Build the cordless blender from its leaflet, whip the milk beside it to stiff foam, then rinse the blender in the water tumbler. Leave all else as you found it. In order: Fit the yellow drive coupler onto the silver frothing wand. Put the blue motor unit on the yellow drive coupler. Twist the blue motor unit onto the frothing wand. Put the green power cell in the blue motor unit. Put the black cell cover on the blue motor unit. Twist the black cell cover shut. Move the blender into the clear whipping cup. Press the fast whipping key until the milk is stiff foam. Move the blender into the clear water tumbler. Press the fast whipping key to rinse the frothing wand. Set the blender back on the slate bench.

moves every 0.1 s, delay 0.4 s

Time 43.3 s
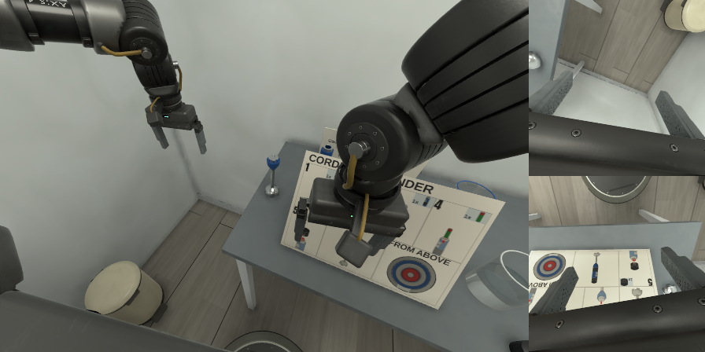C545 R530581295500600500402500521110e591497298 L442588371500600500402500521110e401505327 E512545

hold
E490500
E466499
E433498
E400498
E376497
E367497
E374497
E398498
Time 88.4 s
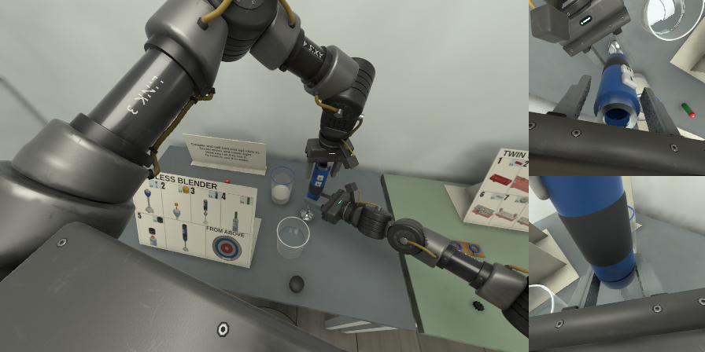C550 R540645355433534566570500571043e626604263 L543616352500600500400500492066e489514338 E522550

L500500499500436500500
L500500499500437500500
L500500500500437500500
L500500500500437500500
L499500500500438500500e499505502
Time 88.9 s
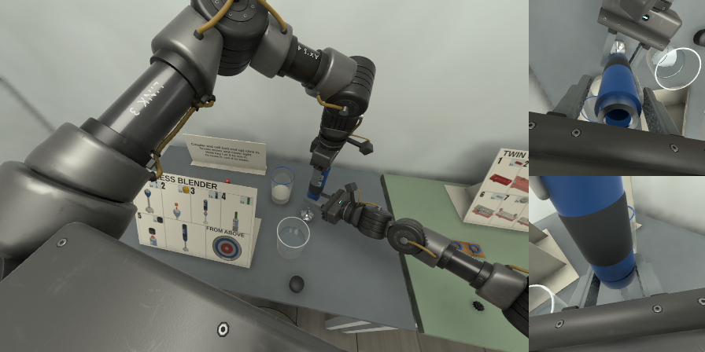C550 R540645355433534566570500571043e626604263 L543617353500600500451500413066e486521343 E522550

L499500500500437500500e500500500
L500499500500437500500e500497499
L500500499500437500500e500500500
L500500500500437500500e500500500
L500500499499437500500e500500500
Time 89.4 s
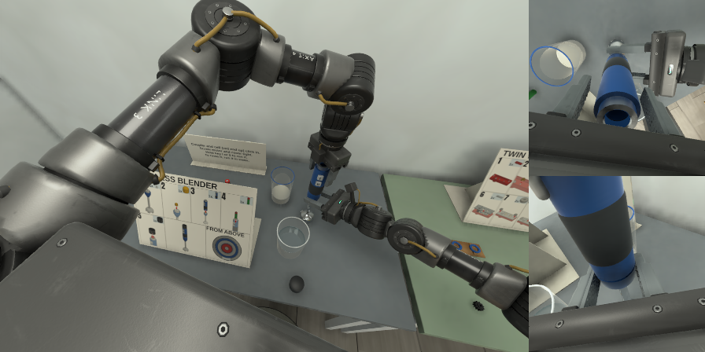C550 R540645355433534566570500571043e626604263 L543617352500600500556500417066e484528346 E522550

L500500500499436500500e499502501
L500500500500436500500e500501500
L500500500500437500500e500498499
L500500500500437500500e499499500
L500499500500437500500e500499500
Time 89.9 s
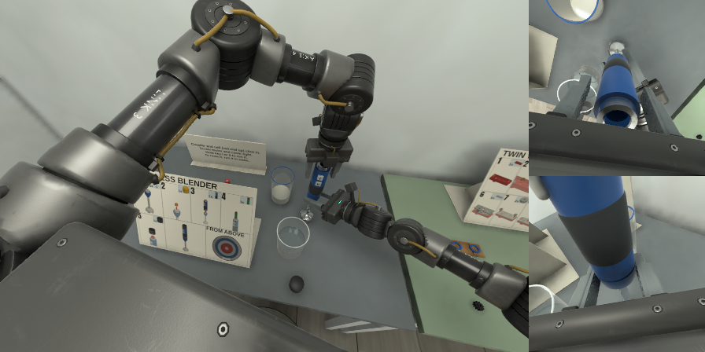C550 R540645355433534566570500571043e626604263 L543617352500600500599500511066e484528346 E522550

L499500500500436500500e499501501
L499500500500437500500e500500500
L500500499499437500500e500501500
L500500500499443500460e500500500
L500500500500464500460
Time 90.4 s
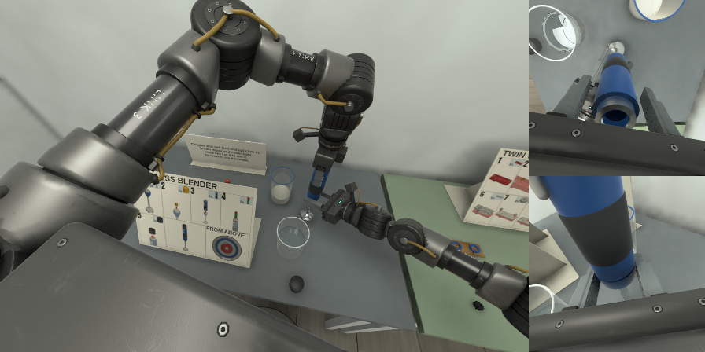C550 R540645355433534566570500571043e626604263 L543617353500600500534500594066e484528346 E522550

L499500500500486500460
L500500499500498500460
L499500500500500500490
L499500500500500500490
L499500500500505500490
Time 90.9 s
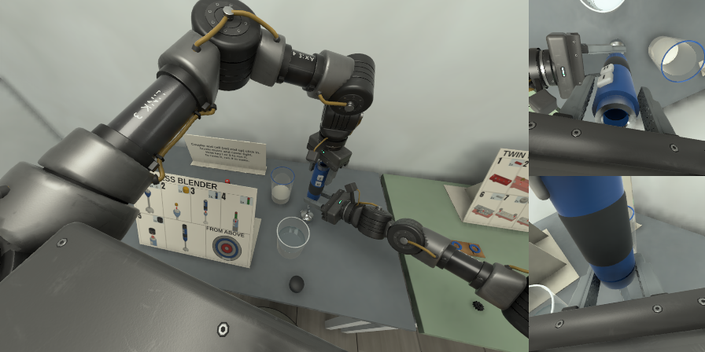C550 R540645355433534566570500571043e626604263 L543617353500600500442500582051e484528346 E522550

L500500500500525500500
L500500500500545500500
L500500500500557500500e504486493
L500500500500559500500
L500500500501558500500
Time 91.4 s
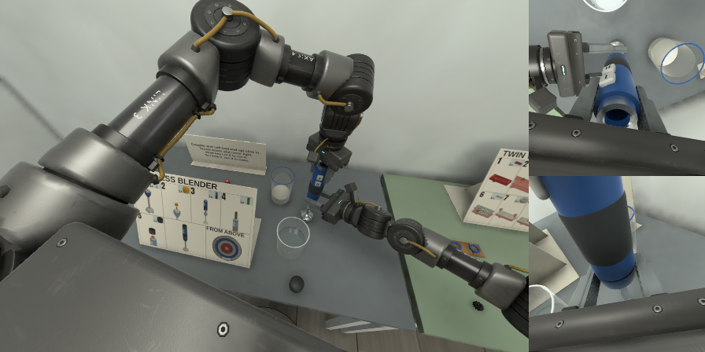C550 R540645355433534566570500571043e626604263 L543617352501600500445500583044e484528346 E522550

L500500500501558500500e505486492
L499500500501558500500
L499500500501559500500
L500500500501558500500
L500500501501558501500e504496496
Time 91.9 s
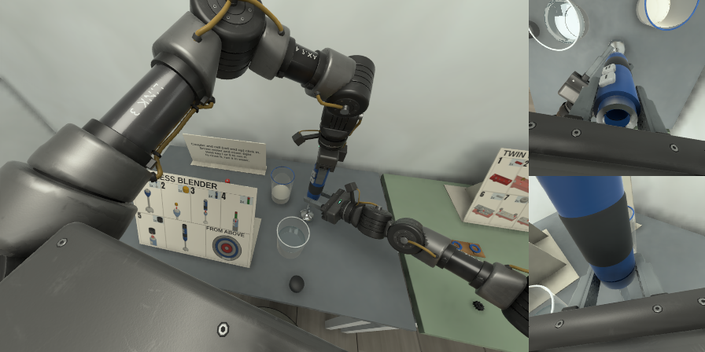C550 R540645355433534566570500571043e626604263 L543617352501600500538500593044e485522344 E522550

L500500501501558500500
L499500501501558500500e500500500
L499500501501558500500e499501501
L500500500501559500500e500502501
L500500501501559500500e501500500
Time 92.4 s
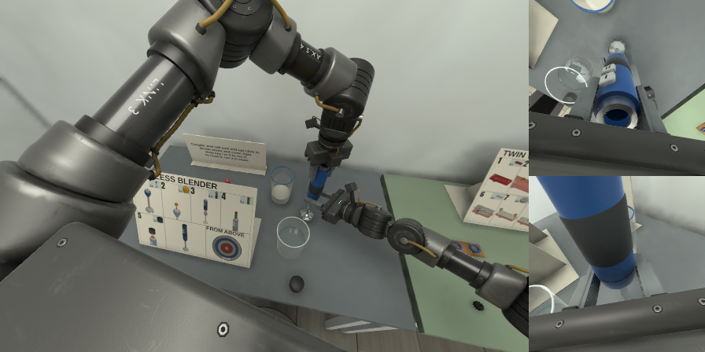C550 R540645355433534566570500571043e626604263 L543617352500600500599500516044e487517340 E522550

L500500501501554500500
L500500501501541500500
L500500500501526500500e499500500
L500500500501518500500e497504503
L500500501500517500500
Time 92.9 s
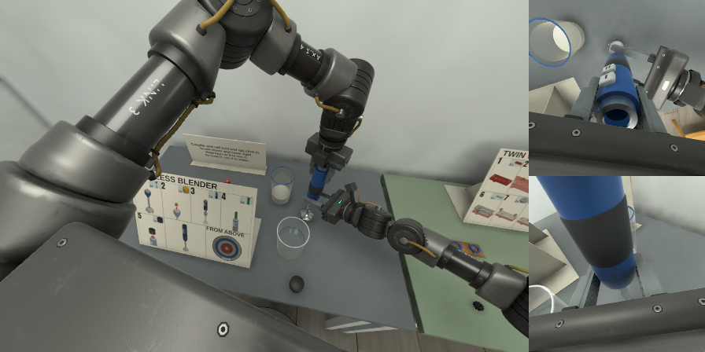C550 R540645355433534566570500571043e626604263 L543617352500600499566499425044e488517340 E522550

L500500501500517500500
L500500500501516500500
L500500500501512500500
L500500500501509500500e499501501
L500500501500507500500
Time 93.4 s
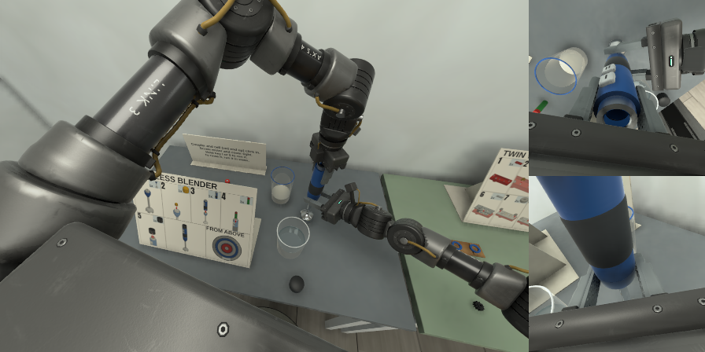C550 R540645355434534566571500571043e626604262 L543617352500600499528499404044e488517340 E522550

L499500501500506500500
L499500500500506499500e498502502
L500500500501506500500
L500500500501506500500
L500500500500507500500
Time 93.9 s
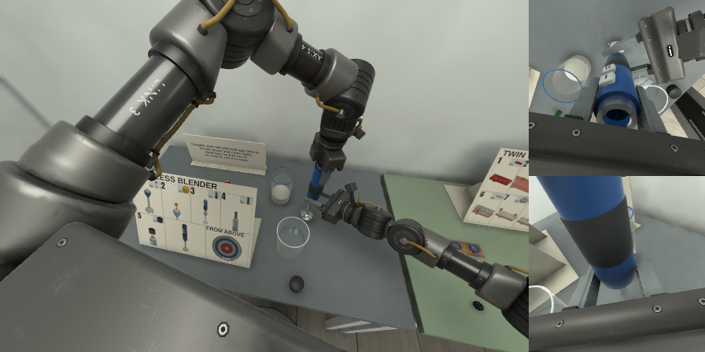C550 R540645355434534567571500570043e626604262 L543617352500600500512500401044e488517340 E522550

L500500500500507500500
L500500500500507500500
L500500500500506500500
R500500500500500500500 L500500500500499500500
hold
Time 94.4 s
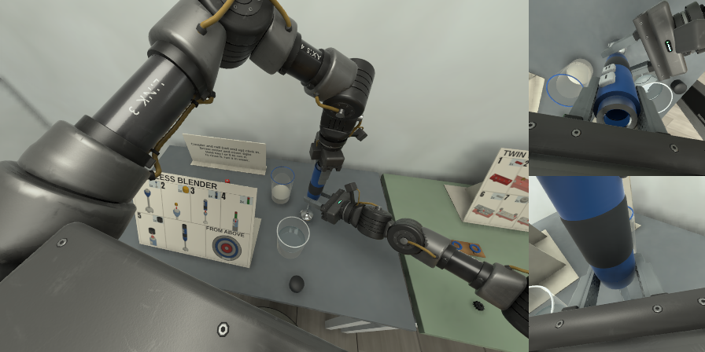C550 R540645355434534567571500570043e626604263 L543617352500600500502500400044e488517340 E522550

hold
hold
hold
L499500500500499500522
hold
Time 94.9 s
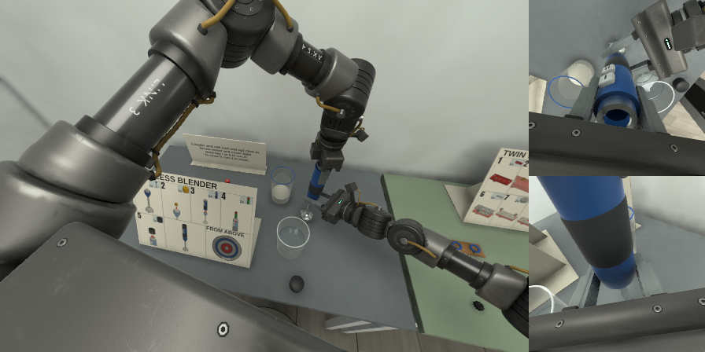C550 R540645355434534567571500571043e626604262 L543617352500600500500500400044e488517340 E522550

hold
hold
L500498500
L500488500
L500475500
L500463500
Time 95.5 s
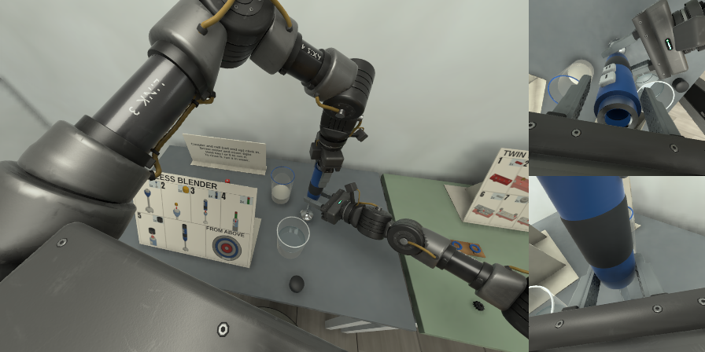C550 R540645355434534567571500570043e626604262 L543617352500600500501500400066e488517340 E522550

L498459500500499500474
L491463503500495500500
L481475507500489500500
L465491514500479500500
L452503520500471500500
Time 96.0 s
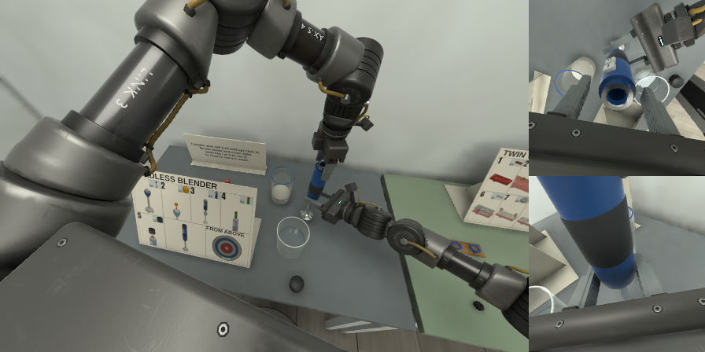C550 R540645355434534567571500570043e626604262 L543606353500600500501500400066e486511338 E522550

L444515523499466500500
L442522524499465500500e451513523
L442528523500465500500
L445530522500466501500
L446533521500467501500
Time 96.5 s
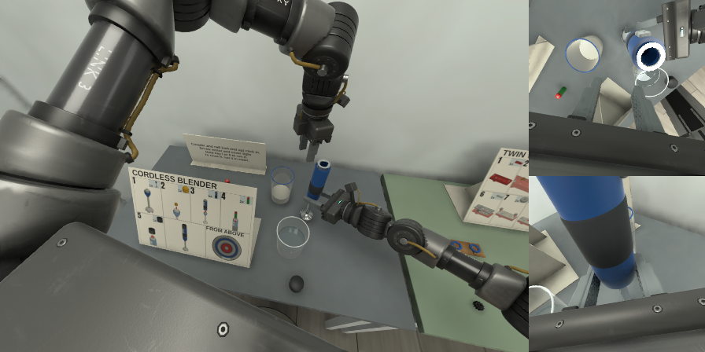C550 R540645355434534567571500570043e625604263 L527599359500600500533500406040e473505342 E522550

L446535521500468500500e452535517
L447537521500468500500
L448539521500468500500
L451541519500470500500e460541507
L453543518500472500500
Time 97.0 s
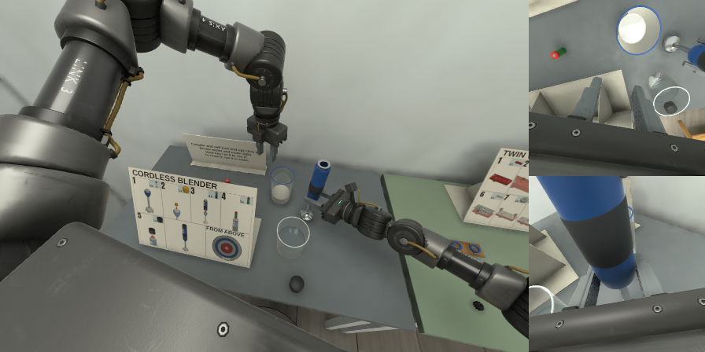C550 R540645355434534567571500570043e626604262 L499614370500600500581500441040e449515352 E522550

L455547517500473501500
L460549517501475501500
L467551513501479500500
L474549510501484500500
L484539506501491500500
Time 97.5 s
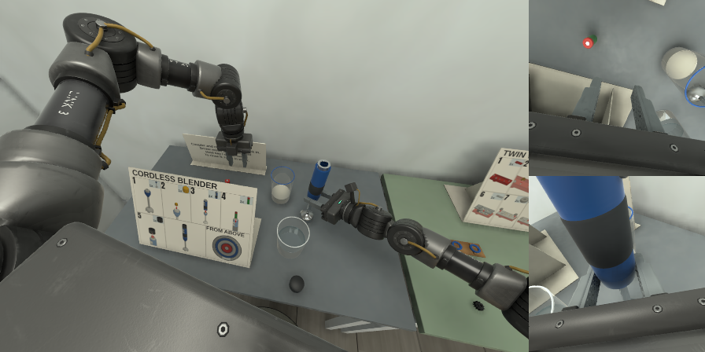C550 R540645355434534567571500570043e626604262 L474635380501600499600499490040e426535357 E522550

L493527503500496500500
L499514501
hold
L500500500501500500500
hold
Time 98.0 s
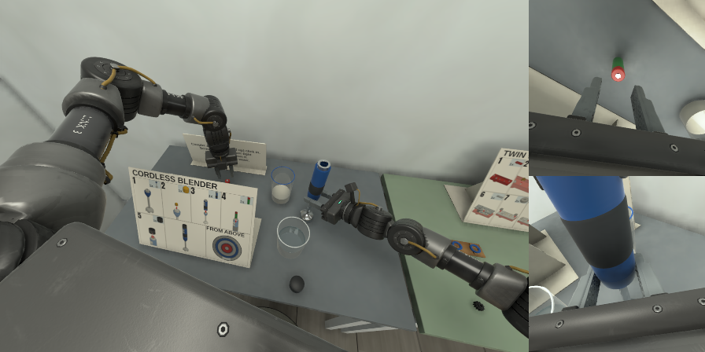C550 R540645355434534567571500570043e626604262 L460658385500600500598500519040e420552357 E522550

hold
L501507501
L502514502
L502518502
L501515501
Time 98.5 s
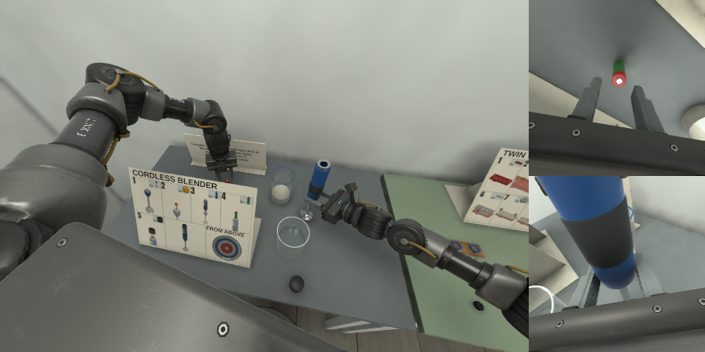C550 R540645355434534567571500570043e626604262 L460660386500600500598500519040e420554357 E522550

L500509500
hold
hold
L500499500500500500460
hold
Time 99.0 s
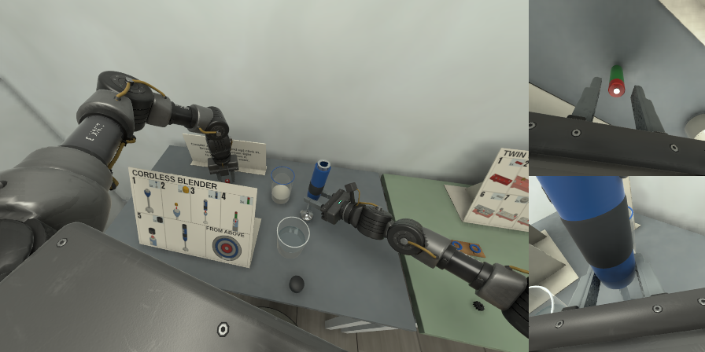C550 R540645355434534567571500570043e626604262 L461667386500600500598500519040e422558358 E522550

hold
hold
hold
hold
hold
hold
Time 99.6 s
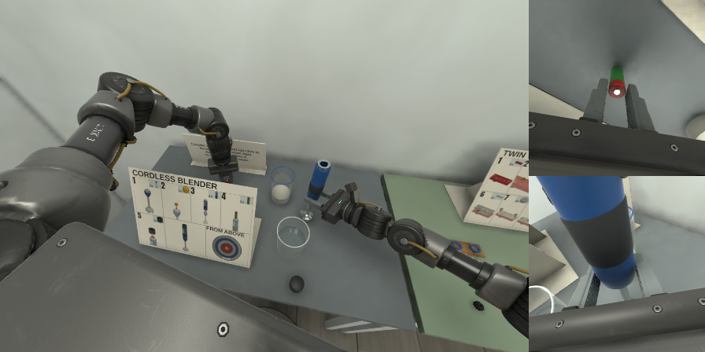C550 R540645355434534567571500570043e626604262 L461667386500600500598500519021e422559358 E522550

L501488500e500489501
L503474499
L512458496500499500500
L522450490500498500500
L532445487500497500500
L537446484499497500500
L542447483499496500500e525468501
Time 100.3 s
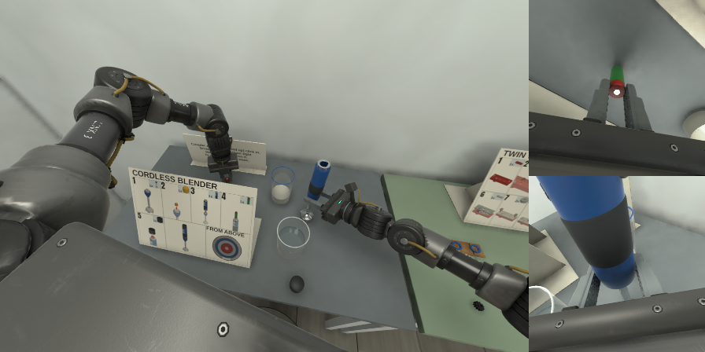C550 R540645355434534567571500570043e626604262 L461662386500600500598500519020e422555358 E522550

L543449483499496500500e529467500
L544450482500496500500
L545451481500496500500
L547453481500496500500e538464493
L548454481499496500500e542462490
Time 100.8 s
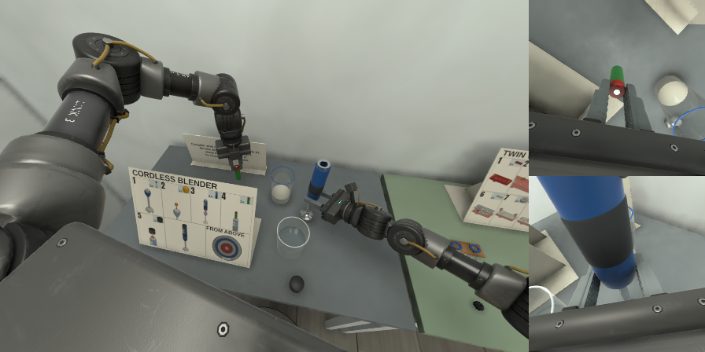C550 R540645355434534567571500570043e626604262 L476636380501600500597499524020e426540358 E522550

L548455481499496500500e543462486
L548456480499496500500e543463482
L549457480500495500500e544467480
L551458480500495500500e545472478
L552461479500495500500e547473474
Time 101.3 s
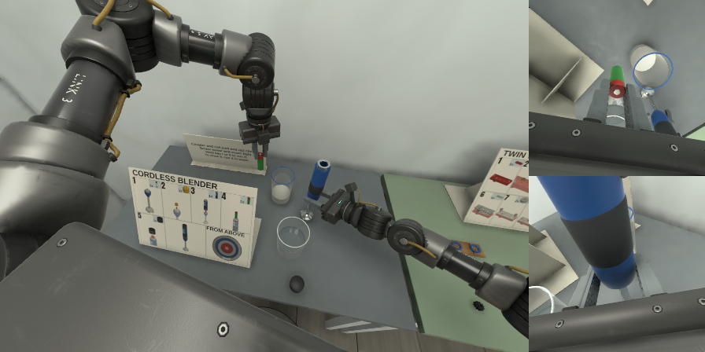C550 R540645355434534567571500570043e626604262 L499612371500600500595500531020e444522355 E522550

L552465479500496500500e548476471
L548474480500496500500e544485474
L542485483500496499500
L529498489
L515508495
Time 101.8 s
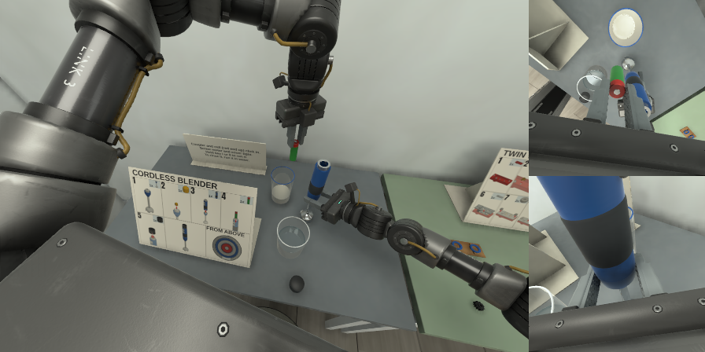C550 R540645355434534567571500570043e626604262 L524591360500600500592500539020e466506345 E522550

L505509498500499500500
hold
hold
hold
hold
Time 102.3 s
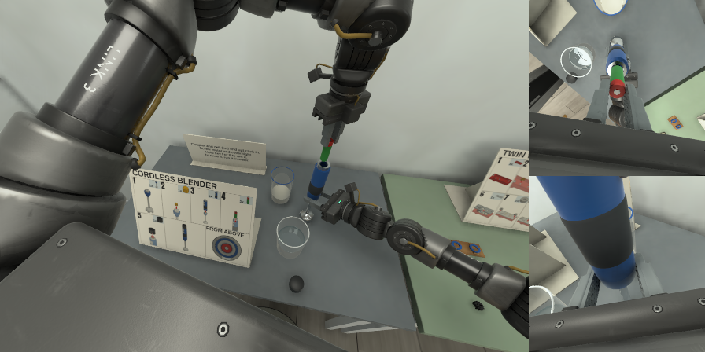C550 R540645355434534567571500570043e625604263 L542585353500600500590500544020e482504336 E522550

hold
L500502499
L500504498
L500505498
L500505499
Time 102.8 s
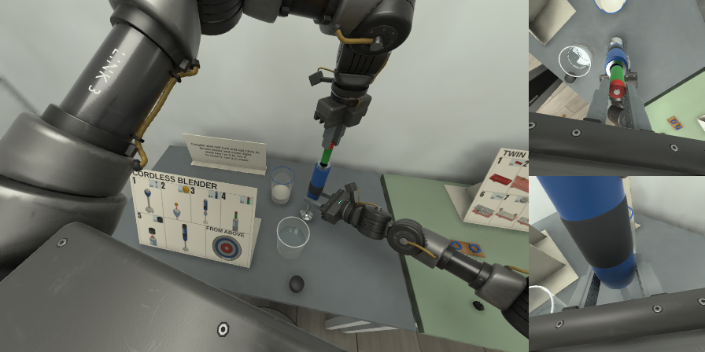C550 R540645355434534567571500570043e626604262 L543586353500600500590500544020e483505336 E522550

L500506500
L500507500
L500506500
L500506500
L500506500
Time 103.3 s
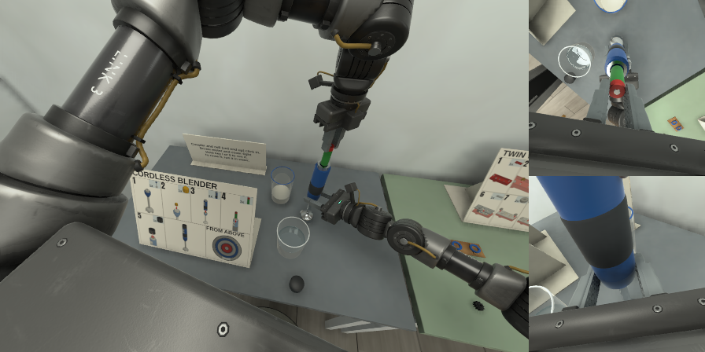C550 R540645355434534567571500570043e626604262 L543588352500600500590500544020e483506337 E522550

L500506500
L500506500
L500506500
L500506500
L500506500
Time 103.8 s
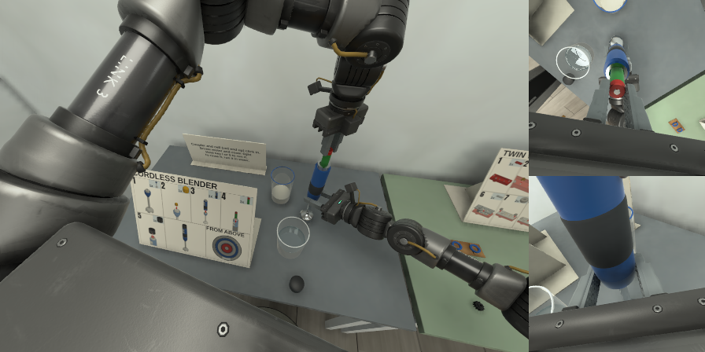C550 R540645355434534567571500570043e626604262 L543592352500600500590500544020e483508338 E522550

L499506500
L499505500
L500506500
L500506500
L500507500
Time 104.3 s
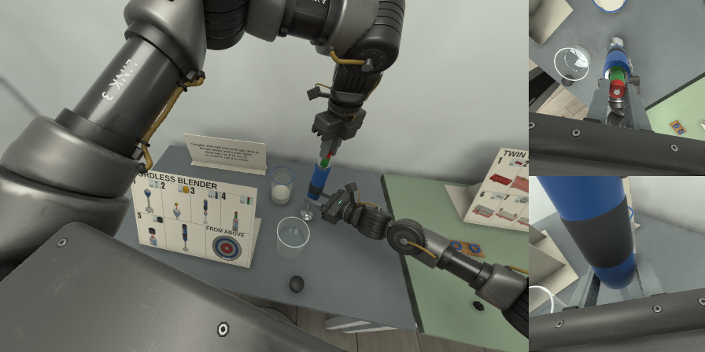C550 R540645355434534567571500570043e626604262 L543595352500600500590500544020e484510339 E522550

L500508500
L500507500
L500507500
L500509500
L501510500
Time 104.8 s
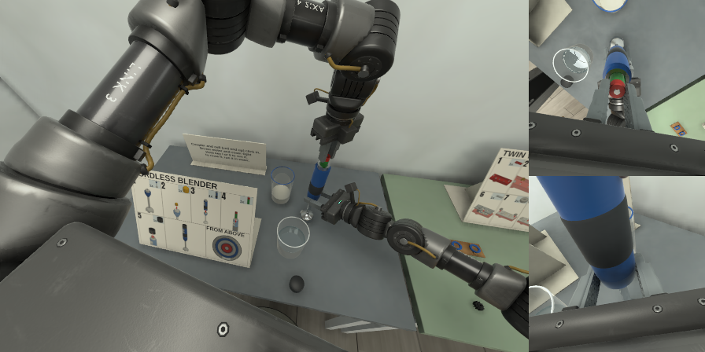C550 R540645355434534567571500570043e626604263 L543598352500600500590500544020e484511340 E522550

L501509501
L500507500
L500506500
L500505500
L500505501
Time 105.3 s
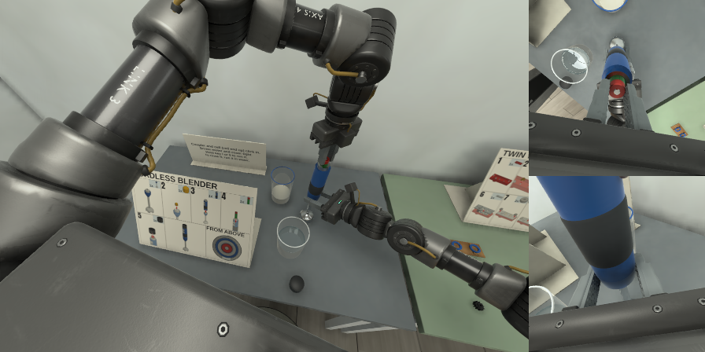C550 R540645355434534567571500570043e626604262 L543600352500600500590500544020e484513341 E522550

L500505501
L500505500
L500504500
hold
hold
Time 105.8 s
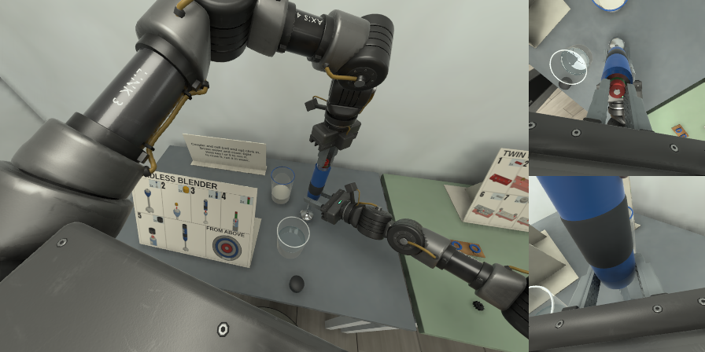C550 R540645355434534567571500570043e626604263 L543602352500600500590500544020e484514341 E522550

L500502500
L500501500500500500520
L500500500
hold
L500500500
L500498500
L500488500
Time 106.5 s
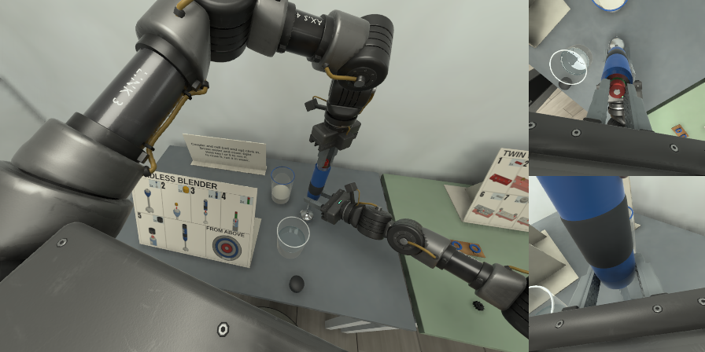C550 R540645355434534567571500570043e626604262 L543602352500600500590500544024e484514341 E522550

L499477498500500500525
L498472493500499500500
L496474485500497500500e493480492
L493488474500495500500
L490504464500493500500
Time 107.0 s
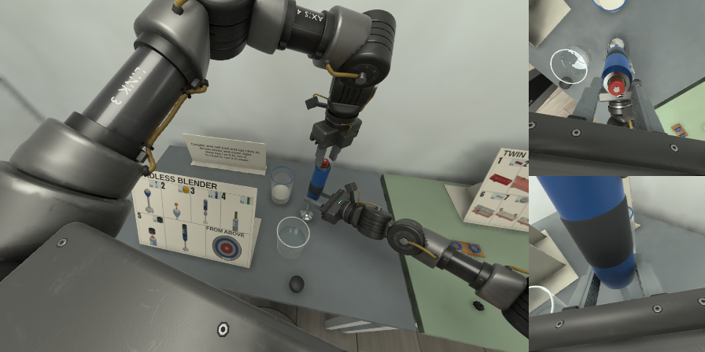C550 R540645355434534567571500570043e626604262 L543599352500600500590500544047e484514341 E522550

L487523456500491500500
L487534453500490500500
L487542453499491500500
L488546454499491500500e512528507
L489547457499492500500
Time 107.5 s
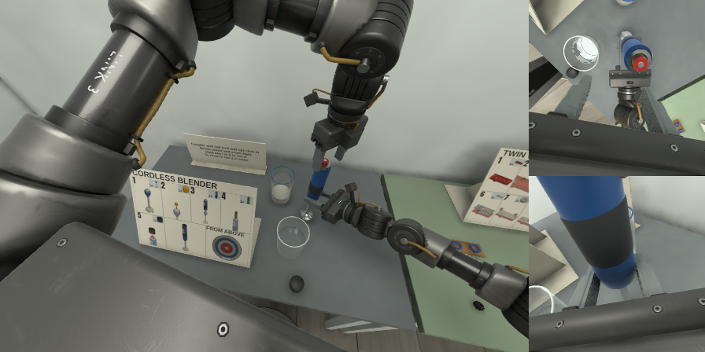C550 R540645355434534567571500570043e626604263 L540593340500600501586499552065e480507340 E522550

L489549458500492501500
L489551460500492500500
L489552462500493500500
L490553465499493500500
L491554467499493500500e524546492
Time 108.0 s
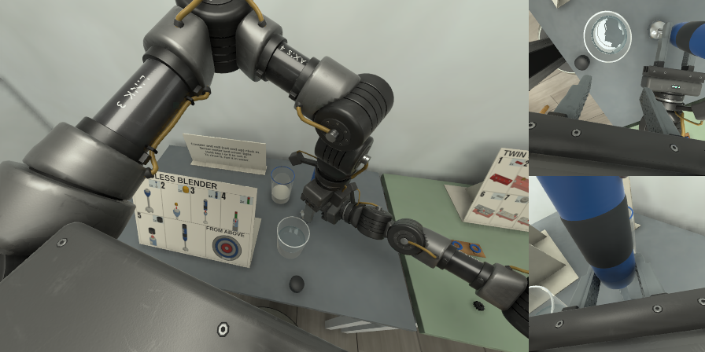C550 R540645355434534567571500570043e626604262 L534615318500600500577500564065e483519344 E522550

L492557469500494500500e524548489
L492557472500495500500e520551487
L493555477500496500500e514552488
L495550483500497500500e505551492
L497539490500498499500e497547495
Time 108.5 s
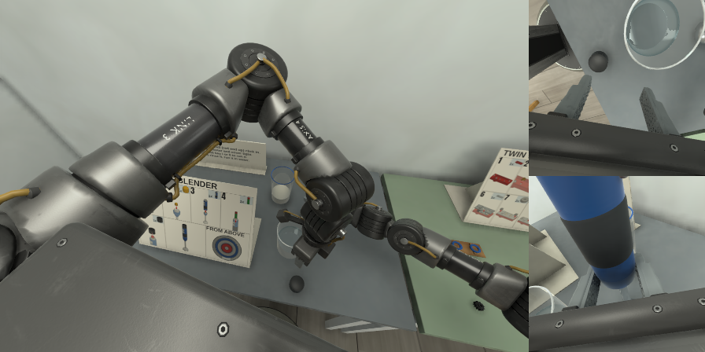C550 R540645355434534567571500570043e626604262 L529642299500600500568500574065e495542342 E522550

L498527495e495533497
L499514499e496517499
L500504500500500500500
hold
L500500500
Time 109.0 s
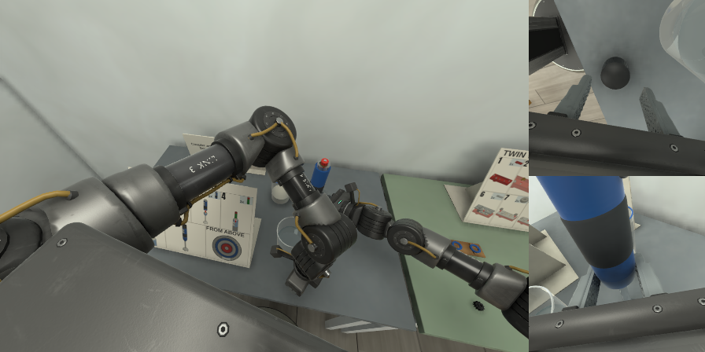C550 R540645355434534567571500570043e626604262 L526667290500600500563500577065e501567337 E522550

hold
L500506500
L500517499
L500526499e492530496
L500527500e490533496
L499521500
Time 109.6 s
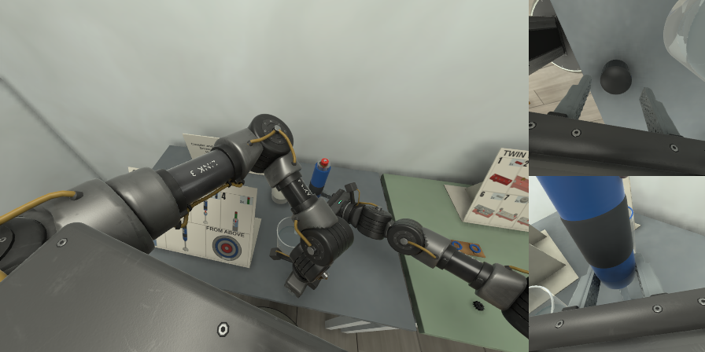C550 R540645355434534567571500570043e626604262 L526669290500600500563500578065e500571337 E522550

hold
L500502500
hold
L500500500500500500460
L500500500500500500460
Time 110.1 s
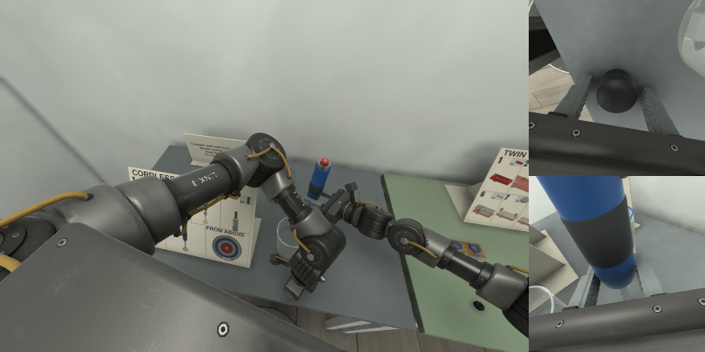C550 R540645355434534567571500570043e626604262 L526680290500600500563500577065e497582335 E522550

L500500500500500500460
L500500500500500500460
L500500500500500500490
L500500500500500500490
L500500500500500500490
hold
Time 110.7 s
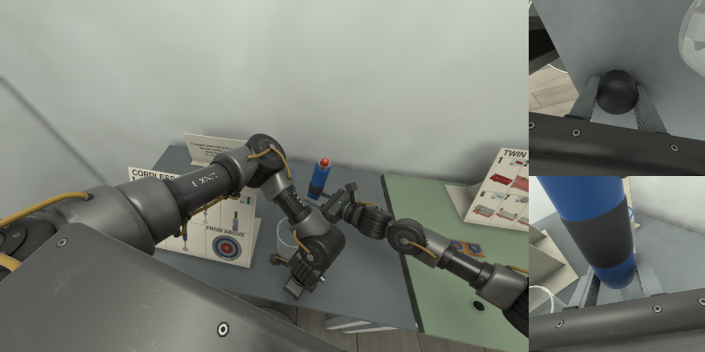C550 R540645355434534567571500570043e626604262 L526680290500600500563500577044e497583335 E522550

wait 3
L500487500
L500473500
L500458502500499500500
L500450502500498500500e506458508
L501441505500497500500e509439507
L502437507500495501500e506435506
Re500501500 L502434510500493501500e499432506
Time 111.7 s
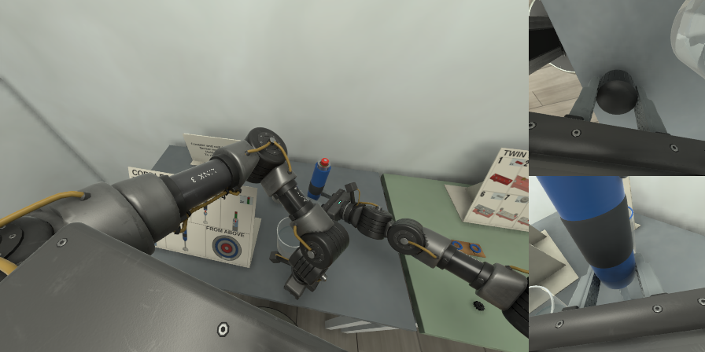C550 R540645355434534567571500570043e626604262 L526673290500600500563500578044e497579336 E522550

L503435513500490501500e493429504
L504437518500488500500e485432504
L505438521499485500500
L507440526499481500500
L508442531500477501500e473446499
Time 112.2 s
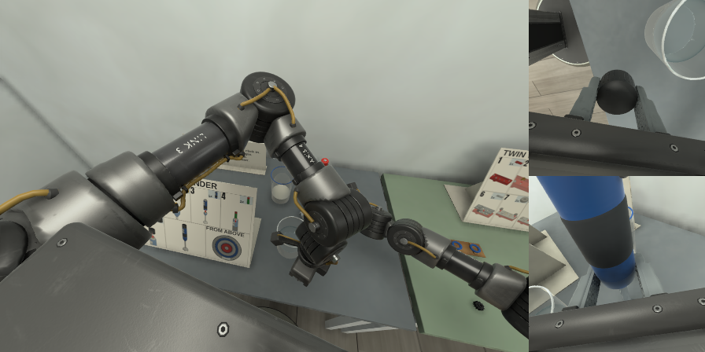C550 R540645355434534567571500570043e625604263 L527643294500600500556499583044e499552340 E522550

L510447537500473501500e473448496
L512450542500469500500e473459497
L514458548500465499500e476476501
L514465553500462500500e484479497
L515474558500458500500e492483494
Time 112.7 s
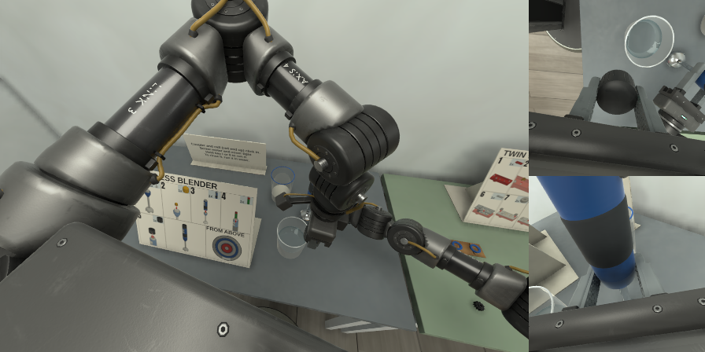C550 R540645355434534567571500570043e626604262 L530613306500600500527500596044e489522342 E522550

L517481560500456500500e500492496
L516491557501458500500e507506500
L514500553501462500500e512512501
L510509539501472500500
L506511526501482500500
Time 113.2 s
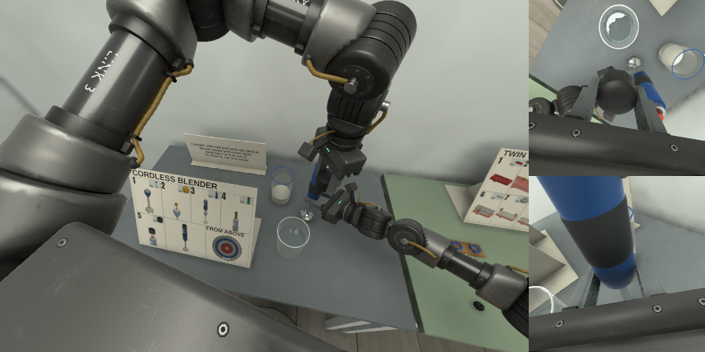C550 R540645355434534567571500570043e626604262 L538594332500600499463501593044e479507340 E522550

L502509511501492500500
hold
hold
hold
hold
